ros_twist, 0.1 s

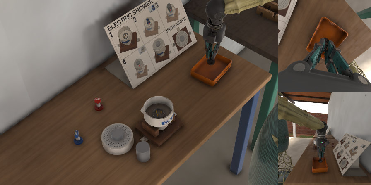R 648 -292 108, 1 0 -100, -93 -37 -1, 11. Camera -161 826 1388, 51 -43 -75, -69 -72 -5

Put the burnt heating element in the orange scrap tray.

twist: {linear: {x: 0.002, y: 0.002, z: -0.047}, angular: {x: 0.00, y: 0.00, z: 0.00}}
gripper: {position: 0.000}
